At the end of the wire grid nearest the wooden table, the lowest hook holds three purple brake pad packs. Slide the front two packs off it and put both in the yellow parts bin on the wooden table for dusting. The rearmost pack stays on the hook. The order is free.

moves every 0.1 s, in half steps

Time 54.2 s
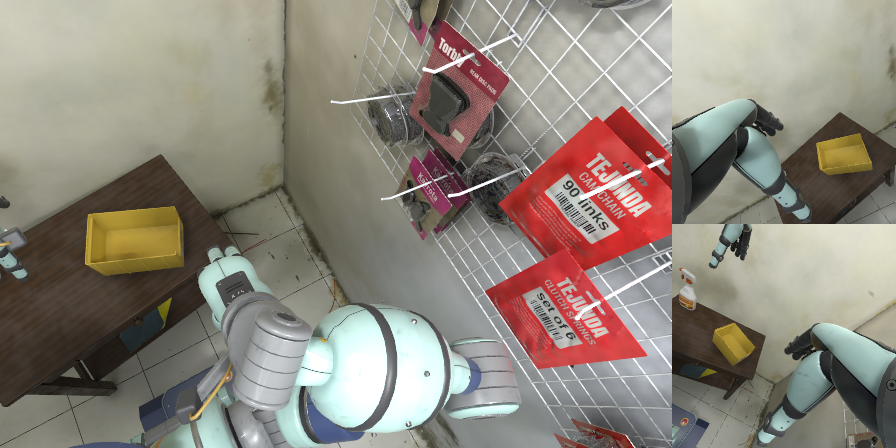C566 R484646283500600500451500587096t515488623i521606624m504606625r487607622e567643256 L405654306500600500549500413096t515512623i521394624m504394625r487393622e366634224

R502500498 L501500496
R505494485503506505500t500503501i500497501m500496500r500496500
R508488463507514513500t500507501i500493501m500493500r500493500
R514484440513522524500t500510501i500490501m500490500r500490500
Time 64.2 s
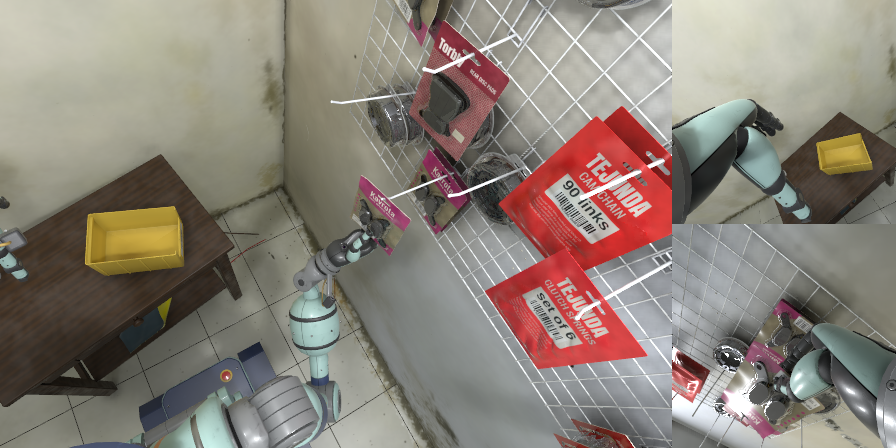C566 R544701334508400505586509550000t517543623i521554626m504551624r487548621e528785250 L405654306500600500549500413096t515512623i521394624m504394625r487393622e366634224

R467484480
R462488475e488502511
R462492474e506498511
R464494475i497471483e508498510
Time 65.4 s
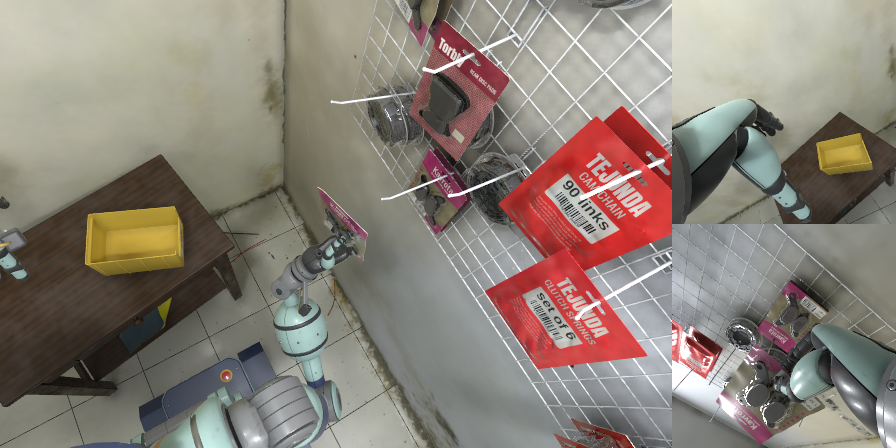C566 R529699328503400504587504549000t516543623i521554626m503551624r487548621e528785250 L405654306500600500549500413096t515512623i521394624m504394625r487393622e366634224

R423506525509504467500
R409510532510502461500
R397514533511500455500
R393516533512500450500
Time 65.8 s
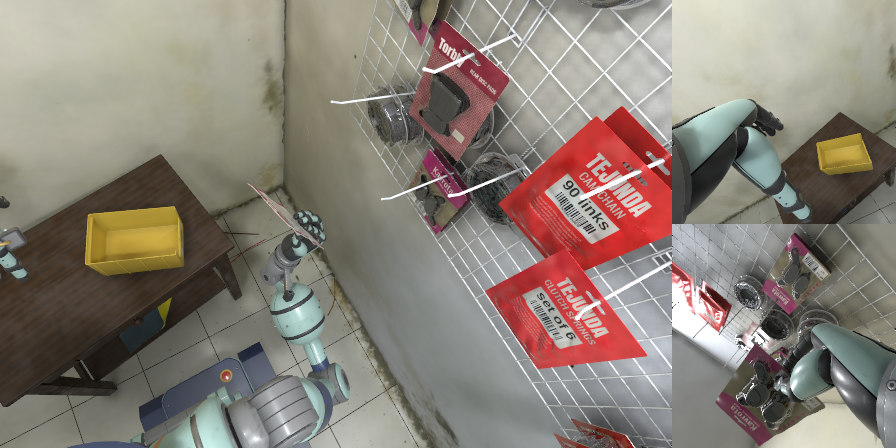C566 R506702335472404496584473547000t516543623i521554626m503551624r487548621e533783259 L405655306500600500549500413096t515512623i521394624m504394625r487393622e366634224

R393520533513498446500
R397522533511498446500t502537477i497470483m501492496
R398522530511498448500
R396524531513498448500
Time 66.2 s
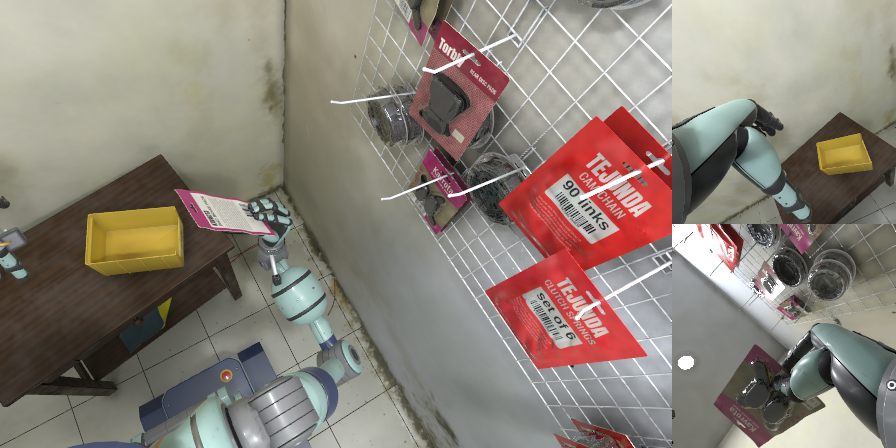C566 R482708342439422487567440544000t516543623i521554626m503551624r487548621e539777272 L405655306500600500549500413096t515512623i521394624m504394625r487393622e366634224

R398524530513498448500
R400526528513498448500
R403526525515498448500
R405528525515498448500
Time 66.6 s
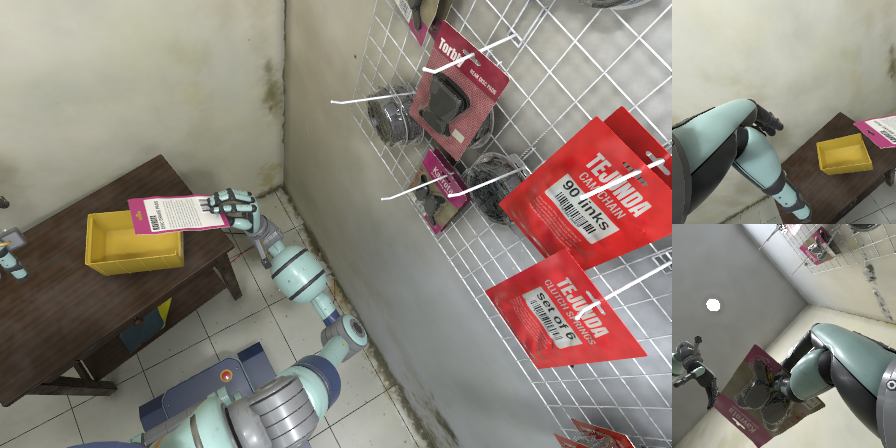C566 R460715348415451479539416537000t516543623i521553626m503551624r487548621e541769287 L405655306500600500549500413096t515512623i521394624m504394625r487393622e366634224

R409528524515500448500
R411530523516500450500
R413532523518500449500
R414534521520502449500
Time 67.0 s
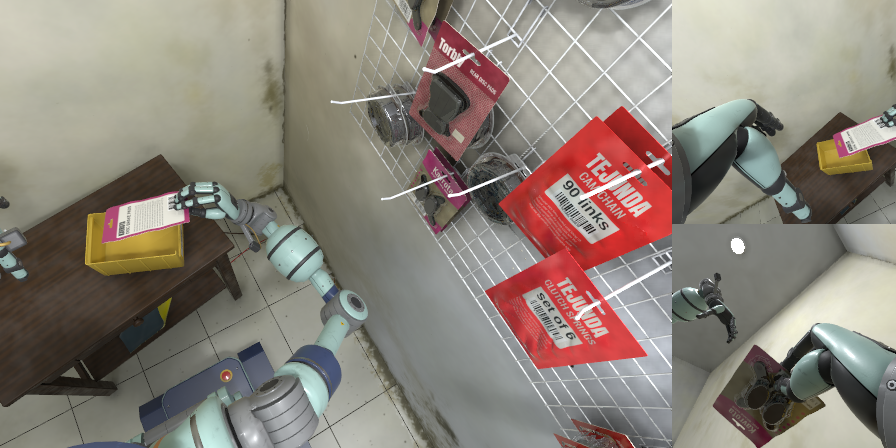C566 R440724353404488474506403525000t516543623i521553626m503551624r487548621e540760300 L405655306500600500549500413096t515512623i521394624m504394625r487393622e366634224

R416536518520502451500
R418536518520502451500t501537478m502492496r501495498
R417538516520504451500
R417540514520504451500
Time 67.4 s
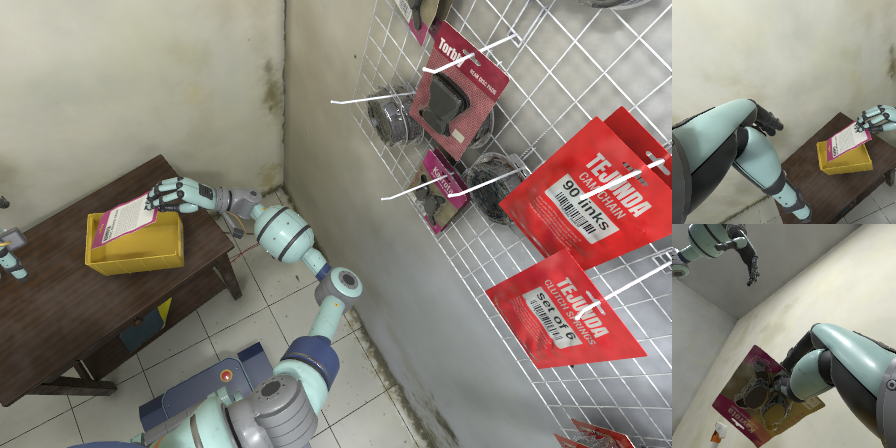C566 R423735357406525477472405512000t516543623i521553626m504551624r487548622e535749311 L405655306500600500549500413096t515512623i521394624m504394625r487393622e366634224

R417544512522504450500
R421540511523504454500
R430538509520506461500
R442530506518506468500
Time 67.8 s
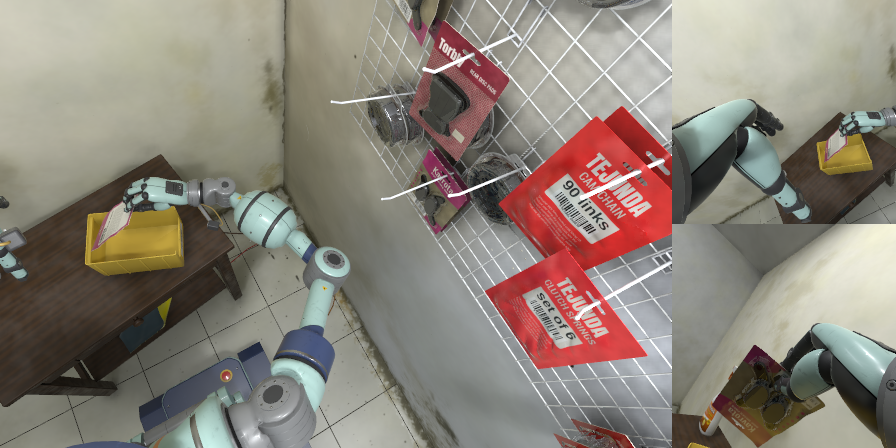C566 R408746361418556485444417500000t516543624i521553626m504551624r487548622e527739320 L405655306500600500549500413096t515512623i521394624m504394625r487393622e366634224

R456522503513504475500
R471512500509502484500m501493496r502494497
R489504498505502493500
hold
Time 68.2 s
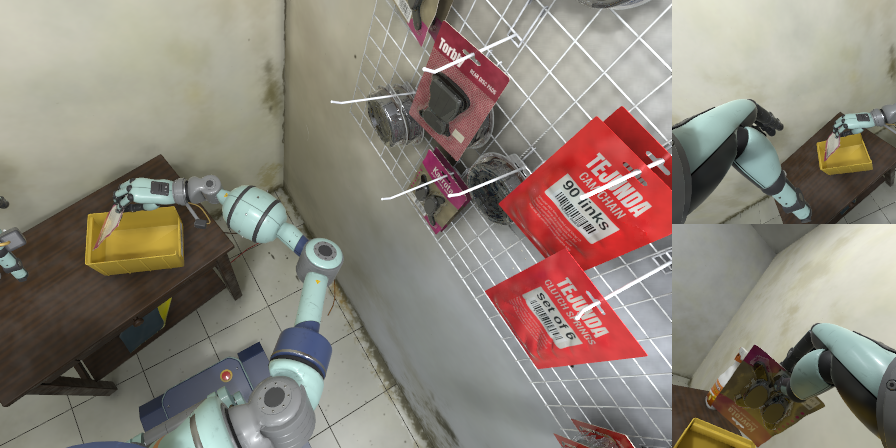C566 R403749362424564490436424496000t516543624i522553626m505551624r488548622e522735323 L405655306500600500549500413096t515512623i521394624m504394625r487393622e366634224

hold
hold
hold
R499496496
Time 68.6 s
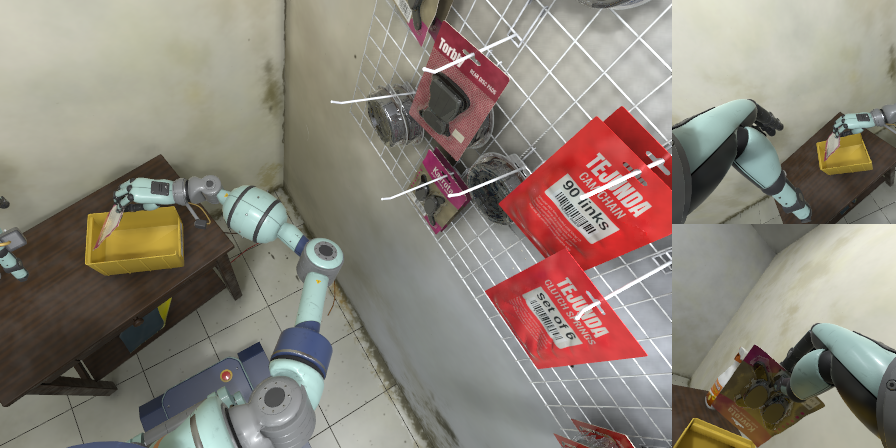C566 R403749362424564490436424497000t516543624i522553626m505551624r488548622e523734323 L405655306500600500549500413096t515512623i521394624m504394625r487393622e366634224

R499496494
hold
hold
hold
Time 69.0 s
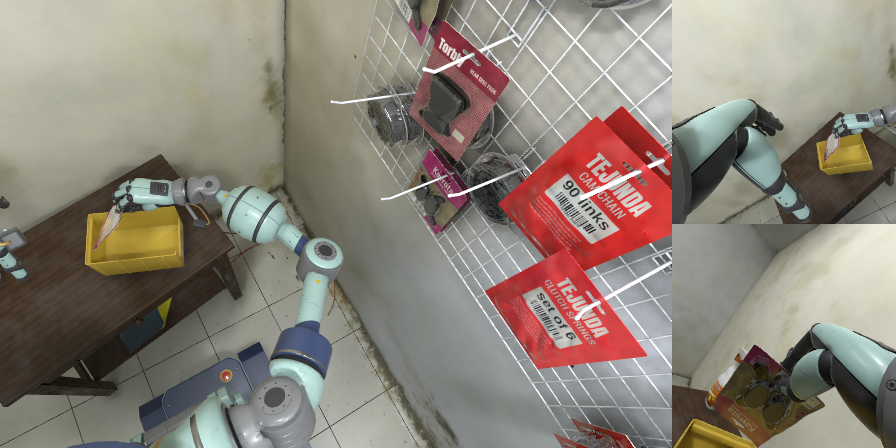C566 R402749362424564490436423497000t516543624i522553626m505551624r488548622e522734323 L405655306500600500549500413096t515512623i521394624m504394625r487393622e366634224

R499514496502498502500
R497534495
R492556493504496501500
R493566495t500536478i497469483m500493497
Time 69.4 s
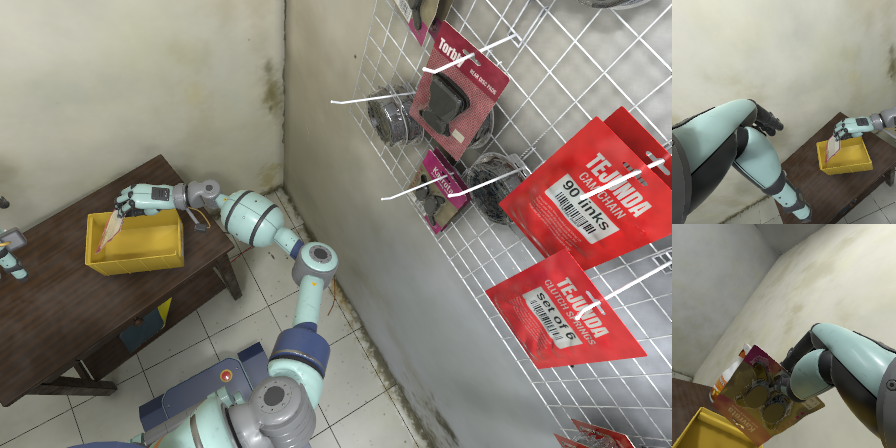C566 R401758361424564490436423493000t516543624i521553626m505551624r488548622e520738322 L405655306500600500549500413096t515512623i521394624m504394625r487393622e366634224

R492574493
R492574493502500500500
R492576493
R493574495
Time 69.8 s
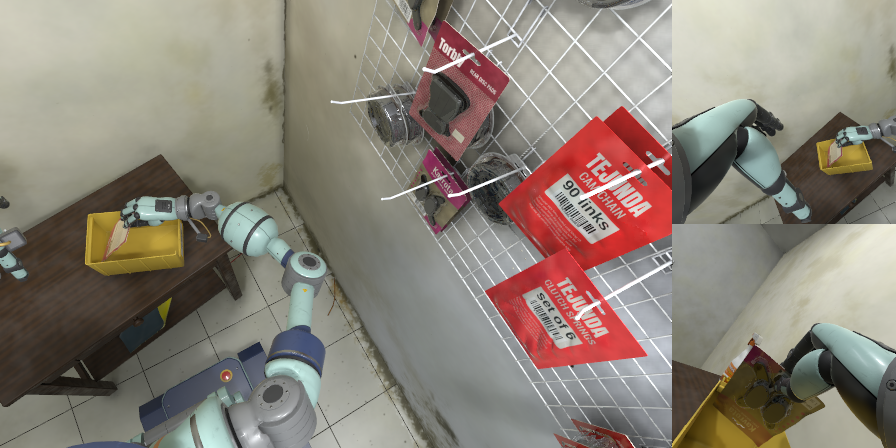C566 R399774361424564490436423492000t515543624i521553626m504551625r488548622e514746319 L405655306500600500549500413096t515512623i521394624m504394625r487393622e366634224

R495566495
R495554495
R492544493
R494534493
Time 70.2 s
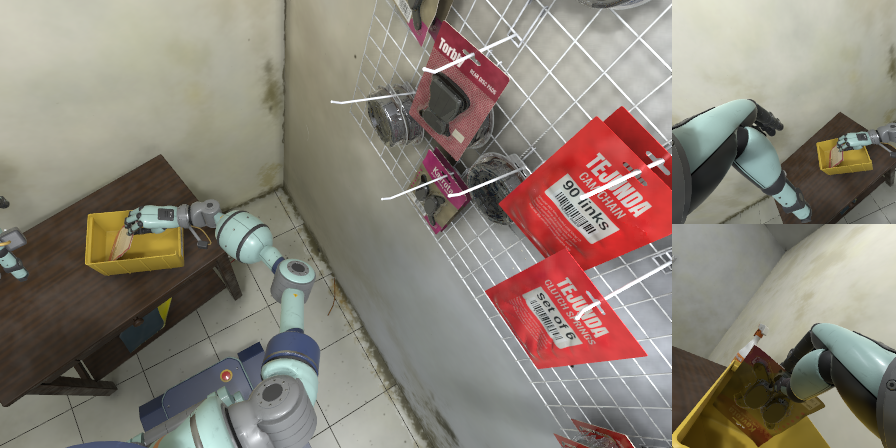C566 R397786360424564490436423492000t515543624i521553626m504551625r488548622e508752316 L405655306500600500549500413096t515512623i521394624m504394625r487393622e366634224

R509534496501500496500
R527536500502500489500
R535536503503500485500
R535534501501500485500
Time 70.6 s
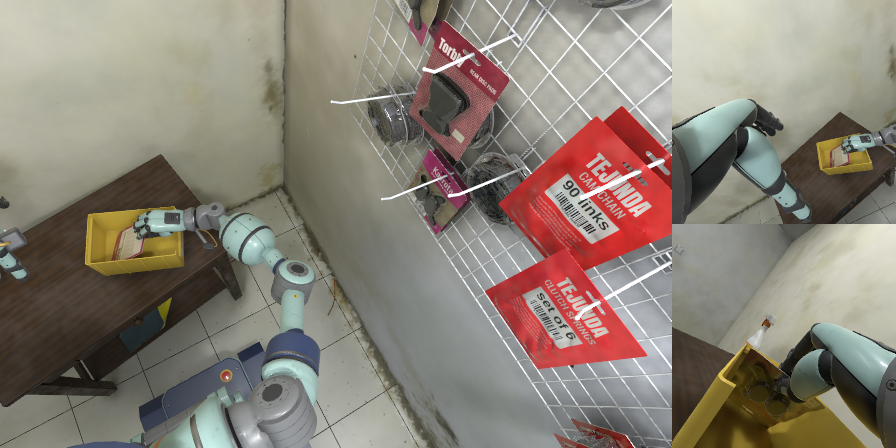C566 R402794361429570490431429491000t515542624i521552626m504551625r488548622e508752315 L405655306500600500549500413096t515512623i521394624m504394625r487393622e366634224

R531534501501500485500
R527532500501500485500
R516520499502500489500t501539477i498472483m500495497r501494497
hold
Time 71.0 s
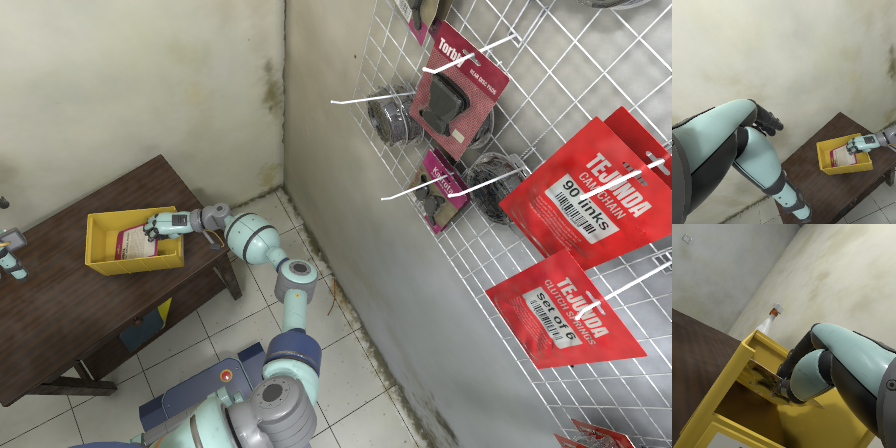C566 R407800362434575491426434491000t514540624i521551625m504551624r488550622e510752316 L405655306500600500549500413096t515512623i521394624m504394625r487393622e366634224

hold
hold
Rt500522491i499486494m500497499r501496498
Rt501500500i500499500m500499500r500499500
Rt500499500i500501500m500501500r500501500
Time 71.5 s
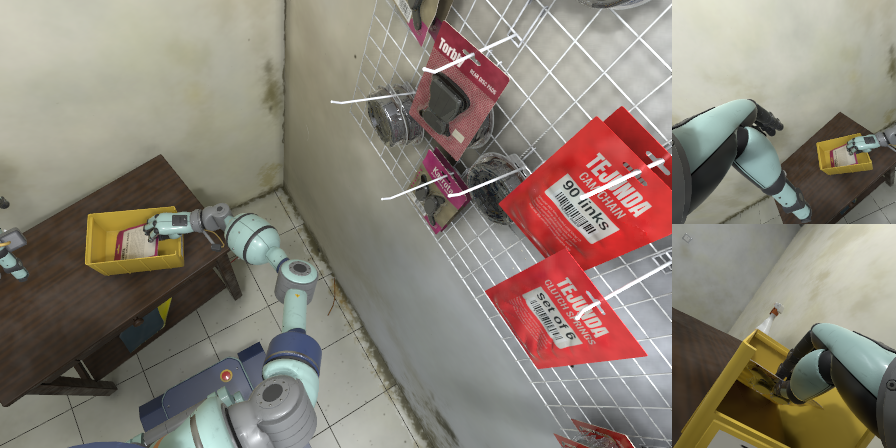C566 R407800362435575491425434491000t515538625i521551626m504551625r488550622e510752316 L405655306500600500549500413096t515512623i521394624m504394625r487393622e366634224

hold
Rt499501499i500501500m500502500r500502500
Ri500501500m500502500r500502500
Rt500497499i500505499m500505500r500505500
Rt500493499i500510499m500508500r500511500
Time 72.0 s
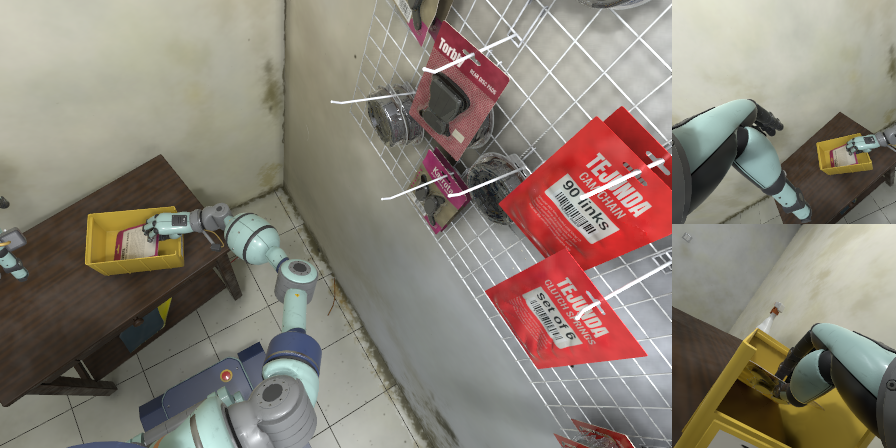C566 R407800362435575491425434491002t514537624i521553626m504554624r488552622e510752316 L405655306500600500549500413096t515512623i521394624m504394625r487393622e366634224

R503496497t501492500i500509500m500507501r500509499
Ri500505501r500506500
R507492496t501497500
R518484498t500499500m500501500r500501500
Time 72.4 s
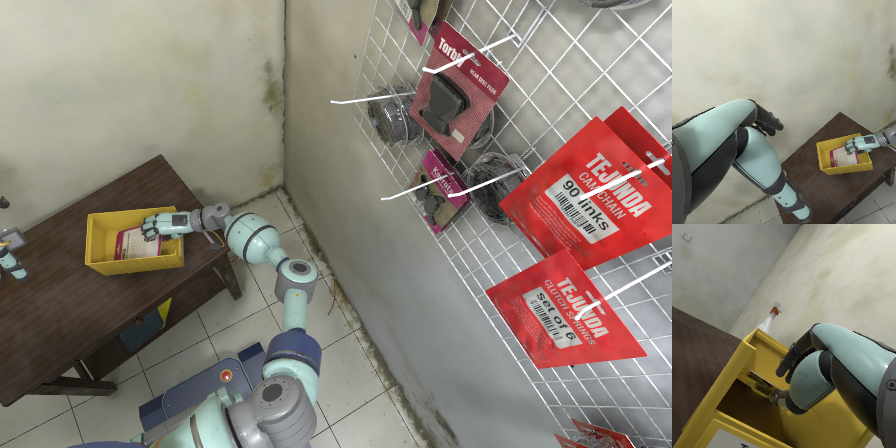C566 R407800362435576491425434491019t515528624i521562625m504561625r488562622e510751316 L405655306500600500549500413096t515512623i521394624m504394625r487393622e366634224

R531474501t500501500
R537462502500500502500t500502500
R537446502499500504500t500503500
R531426501499500506500t500503500
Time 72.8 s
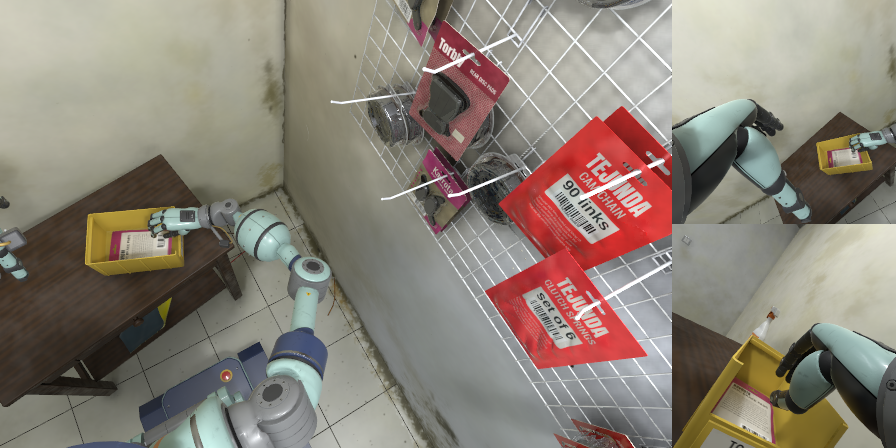C566 R414793363434575491426434491019t515528624i521562626m504562625r488563621e519748317 L405655306500600500549500413096t515512623i521394624m504394625r487393622e366634224

R533408503495500513500t500503500
R544398503489502525500
R556406504483506536500
R569424506479508543500
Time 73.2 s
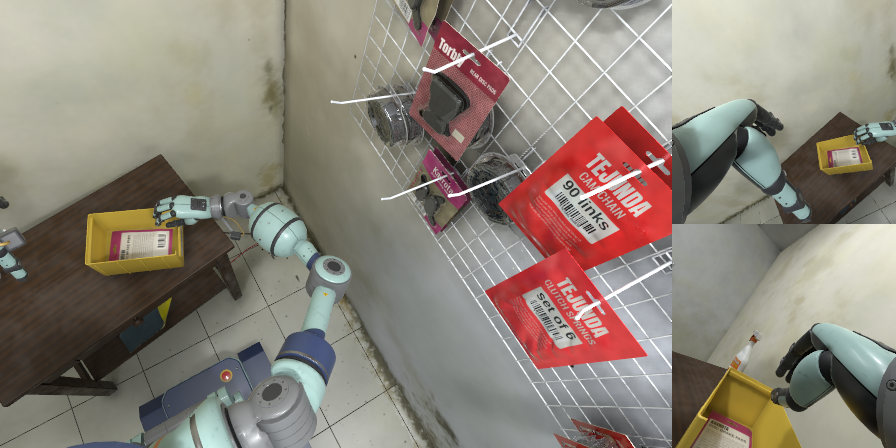C566 R422773364423562488437422497016t515531624i521562626m504562625r488563621e530745316 L405655306500600500549500413096t515512623i521394624m504394625r487393622e366634224

R575438506478508548500
R577442504476510550500
R576446502476510552500
R579448504476510552500
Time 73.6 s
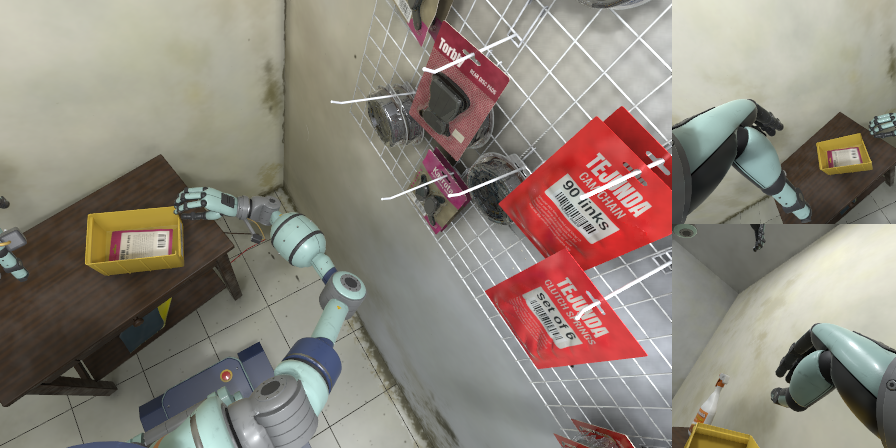C566 R436759366406530486468407515016t515531624i521562626m504562625r488563621e538752308 L405655306500600500549500413096t515512623i521394624m504394625r487393622e366634224

R580450503478510552500
R580450501478510552500
R580454499481508553500
R580456499481508553500
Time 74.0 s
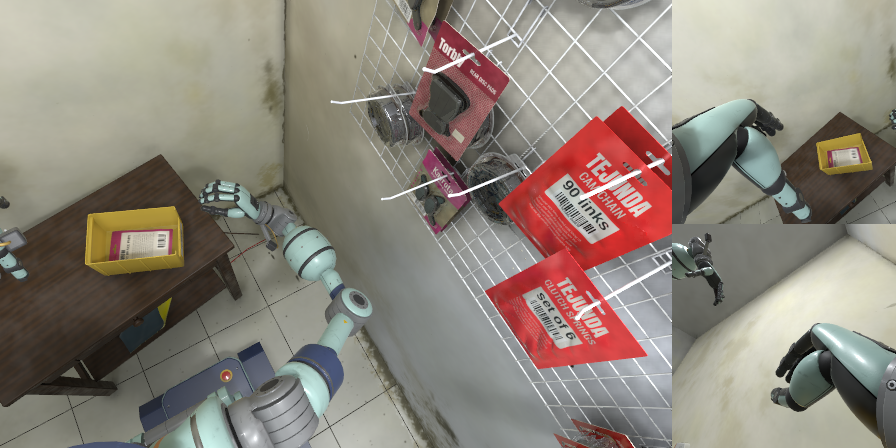C566 R453747367401493490504405530016t515531624i521562626m504562625r488563621e542758299 L405655306500600500549500413096t515512623i521394624m504394625r487393622e366634224

R582456499481510553500
R582456499481510553500
R585458498483508553500
R585460498483508555500
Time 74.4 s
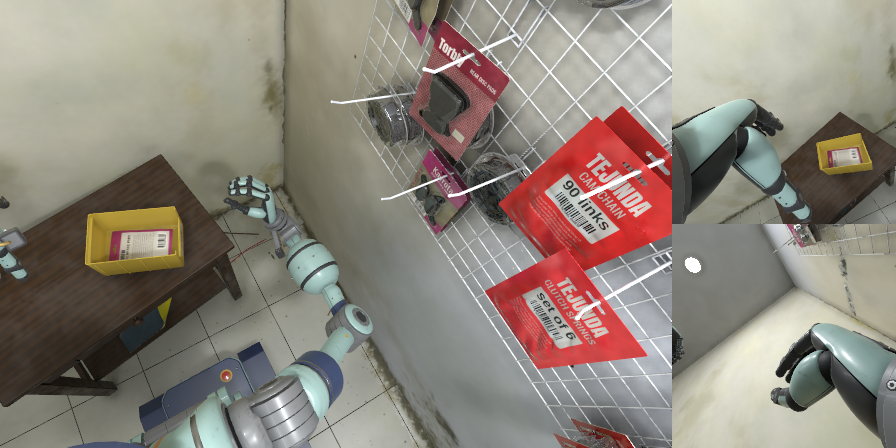C566 R467737368408461498535415539016t515531624i521562626m504562625r488563621e543765291 L405655306500600500549500413096t515512623i521394624m504394625r487393622e366634224

R585462498483508555500
R587462498483508555500e463540469
R589464497485508554500e460538474
R589466497488508556500
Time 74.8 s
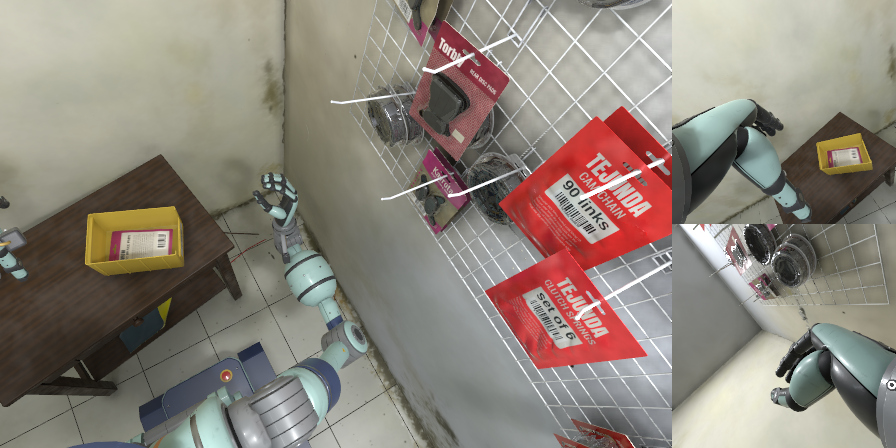C566 R488727368432427510569443545016t515531624i521562626m504562625r488563621e541772282 L405655306500600500549500413096t515512623i521394624m504394625r487393622e366634224

R591466497488508556500
R591466497489506555500
R594468498489506555500
R596470498490506557500
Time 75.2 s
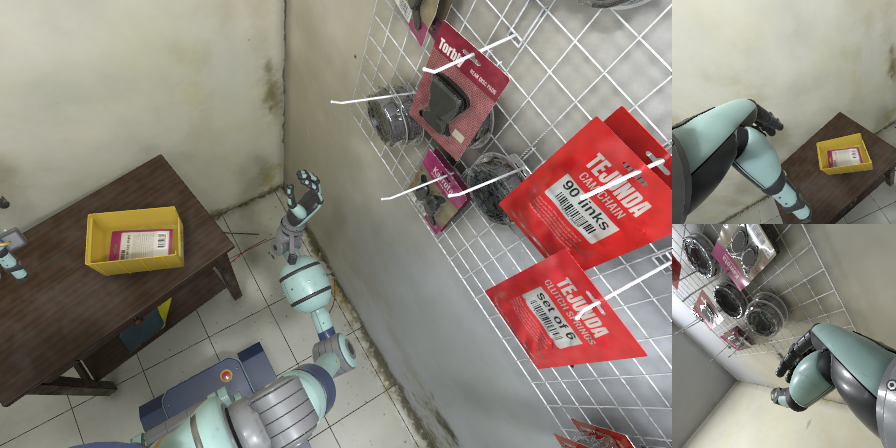C566 R509719369466408519586477545016t515531624i521562626m504562625r488563621e535778276 L405655306500600500549500413096t515512623i521394624m504394625r487393622e366634224

R598472497492506557500
R599472495494504557500
R601474495493502555500e452508513
R605476494495500554500
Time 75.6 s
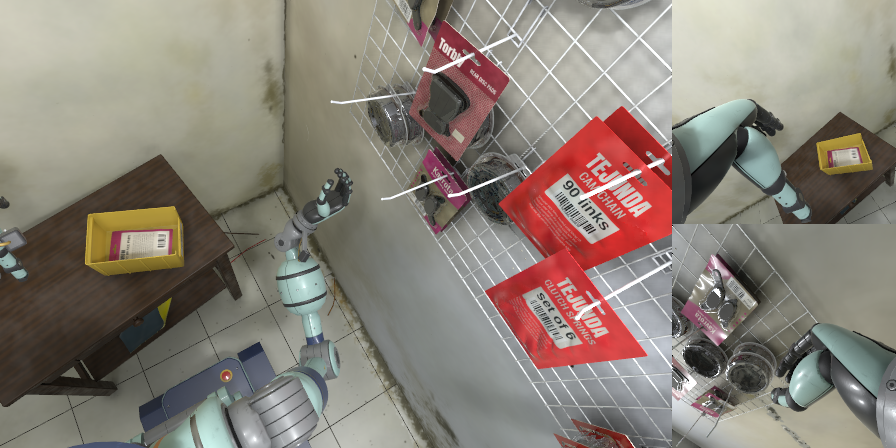C566 R531713369505403525589515543016t515531624i521562626m504562625r488563621e526781274 L405655306500600500549500413096t515512623i521394624m504394625r487393622e366634224

R605476492497500554500
R594480492498500549500
R580484493499500541500
R562488495500500531500
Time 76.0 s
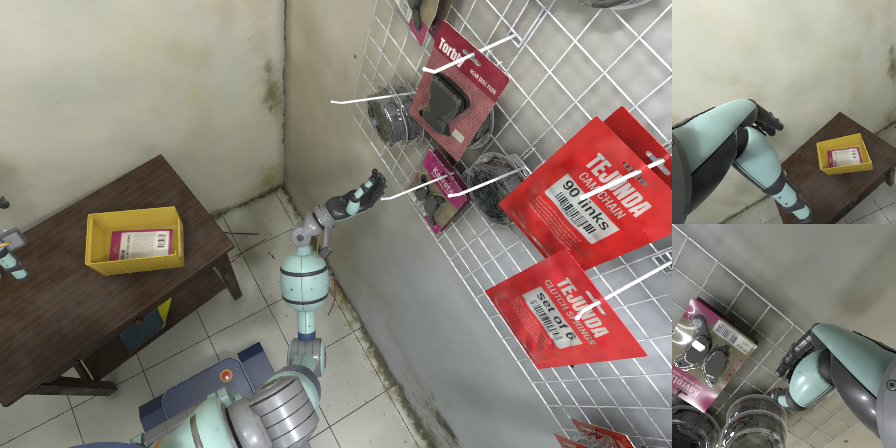C566 R552709368537411526579545543016t515531624i521562626m504562625r488563621e518782277 L405655306500600500549500413096t515512623i521394624m504394625r487393622e366634224

R542492495500500520500
hold
R505498497
hold
hold
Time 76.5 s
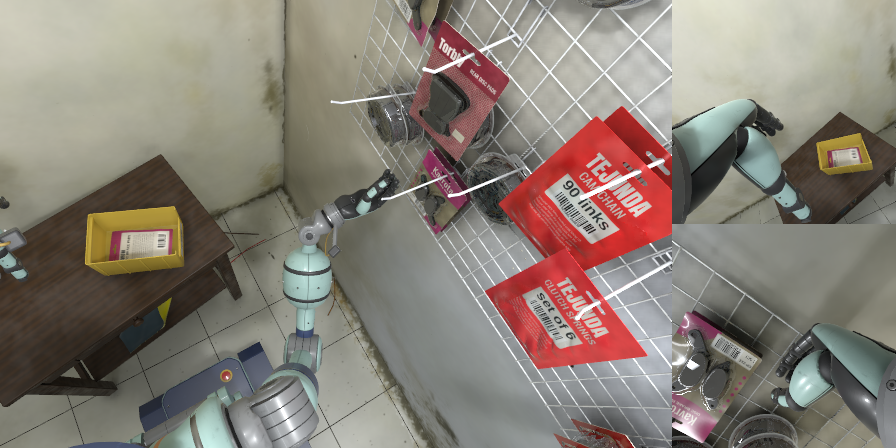C566 R557708367545414526574552543016t515531624i521562626m504562625r488563621e516781279 L405655306500600500549500413096t515512623i521394624m504394625r487393622e366634224

hold
hold
R503500497
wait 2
R503498497
hold
R503498497
R511492496498496502500
